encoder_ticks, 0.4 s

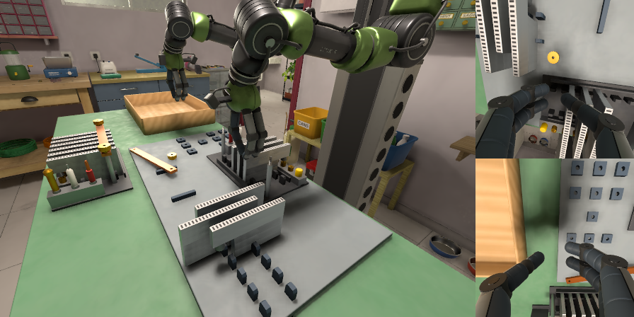R joints 3 14 90 -40 -95 -106, 556 -313 169, 0 0 -100, -12 99 0, 28, tips 0 -23 145, 12 22 146, -12 23 147. L joints -9 14 84 28 -94 102, 550 120 133, 0 19 -98, 0 -98 -19, 16, tips 0 17 145, 12 -16 146, -12 -16 147. Torso joints 824. Base. Camera 804 479 348, -48 -74 -47, -85 53 2
2078,2202,3072,1598,973,843,28,0,-23,145,12,22,146,-12,23,147,1945,2212,3009,2372,982,3209,16,0,17,145,12,-16,146,-12,-16,147,824,0,0,2048

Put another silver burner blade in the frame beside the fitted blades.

2078,2202,3073,1598,972,843,28,0,-22,146,12,22,146,-12,23,147,2039,2329,2825,2366,999,3100,16,0,17,146,12,-16,146,-12,-16,147,824,0,0,2048
